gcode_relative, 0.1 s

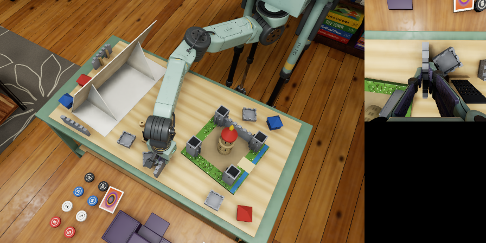R 891 -9 60, -1 0 -100, 13 -99 0, 11. Base. Camera 1126 258 985, -38 -29 -88, -61 79 0

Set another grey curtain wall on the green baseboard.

G91 G1 X0.3 Y-0.2 Z3.3 A0.0 B0.0 C0.0 S0.3
